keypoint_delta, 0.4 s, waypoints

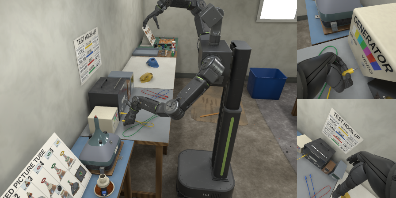R 16 317 1627, 0 100 0, -99 0 14, 81, tips 13 -10 103, 18 89 104, 3 90 105, -11 90 102, -24 88 86. L -176 876 1278, -45 69 56, 14 -57 81, 2, tips 15 -28 90, 16 -48 92, 5 -38 53, -8 -35 47, -18 -35 43. Base. Camera 911, -1 48 88, 100 1 0

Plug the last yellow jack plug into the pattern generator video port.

R500500500 L494502501496501496498496503t500495497i501506497m500500500r500500500l500500500 B500500500
